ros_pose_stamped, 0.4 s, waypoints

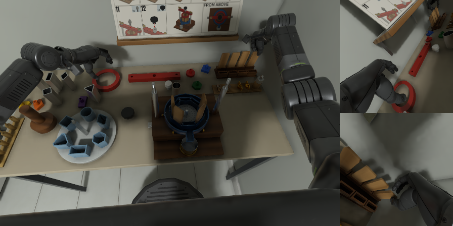R 690 -470 117, 1 -34 -94, 100 2 0, 17, tips 15 31 124, 23 63 125, 7 63 125, -10 40 66, -21 39 60. L 589 229 150, 21 -15 -97, -79 56 -25, 70, tips 15 -4 124, 23 -89 125, 6 -89 125, -10 -41 65, -22 -39 59. Base. Head -4 57. Camera 77 -5 624, 51 -4 -86, -8 -100 0
right_pose: {position: {x: 0.6901, y: -0.4696, z: 0.1172}, orientation: {x: 0.691, y: 0.702, z: -0.120, w: 0.123}}
right_gripper: {position: 0.0168}
right_thumb: {thumb_x: 0.0150, thumb_y: 0.0309, thumb_z: 0.1243}
right_index: {index_x: 0.0235, index_y: 0.0626, index_z: 0.1251}
right_middle: {middle_x: 0.0067, middle_y: 0.0629, middle_z: 0.1250}
right_ring: {ring_x: -0.0098, ring_y: 0.0401, ring_z: 0.0662}
right_little: {little_x: -0.0215, little_y: 0.0387, little_z: 0.0600}
left_pose: {position: {x: 0.5885, y: 0.2289, z: 0.1505}, orientation: {x: -0.457, y: 0.880, z: -0.114, w: 0.060}}
left_gripper: {position: 0.0700}
left_thumb: {thumb_x: 0.0150, thumb_y: -0.0041, thumb_z: 0.1244}
left_index: {index_x: 0.0234, index_y: -0.0890, index_z: 0.1253}
left_middle: {middle_x: 0.0061, middle_y: -0.0891, middle_z: 0.1252}
left_ring: {ring_x: -0.0096, ring_y: -0.0405, ring_z: 0.0655}
left_little: {little_x: -0.0217, little_y: -0.0394, little_z: 0.0591}
base: {forward: 0.0000, left: 0.0000, turn_left: 0.000}
head: {pan: -0.076, tilt: 1.001}

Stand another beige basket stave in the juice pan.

right_pose: {position: {x: 0.6894, y: -0.4695, z: 0.1131}, orientation: {x: 0.691, y: 0.702, z: -0.120, w: 0.123}}
right_gripper: {position: 0.0116}
right_thumb: {thumb_x: 0.0150, thumb_y: 0.0349, thumb_z: 0.1243}
right_index: {index_x: 0.0235, index_y: 0.0596, index_z: 0.1251}
right_middle: {middle_x: 0.0067, middle_y: 0.0593, middle_z: 0.1250}
right_ring: {ring_x: -0.0099, ring_y: 0.0400, ring_z: 0.0654}
right_little: {little_x: -0.0212, little_y: 0.0387, little_z: 0.0600}
left_gripper: {position: 0.0698}
left_thumb: {thumb_x: 0.0151, thumb_y: -0.0048, thumb_z: 0.1243}
left_index: {index_x: 0.0234, index_y: -0.0889, index_z: 0.1253}
left_middle: {middle_x: 0.0061, middle_y: -0.0888, middle_z: 0.1252}
left_ring: {ring_x: -0.0096, ring_y: -0.0405, ring_z: 0.0650}
left_little: {little_x: -0.0215, little_y: -0.0394, little_z: 0.0591}
base: {forward: 0.0000, left: -0.0001, turn_left: 0.000}
